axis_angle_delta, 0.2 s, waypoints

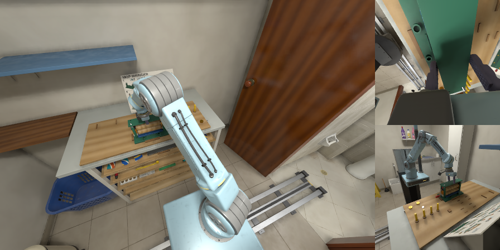R 626 196 998, 21 -1 -98, 98 1 21, 56. Base. Camera 16 156 1544, 65 -25 -72, -35 -94 0

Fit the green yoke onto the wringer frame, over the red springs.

position: 0.0 -0.1 -0.4; rotation: -0.06 -1.00 -0.01 0.2; gripper: 4.7
base: 0.0 0.0 0.0
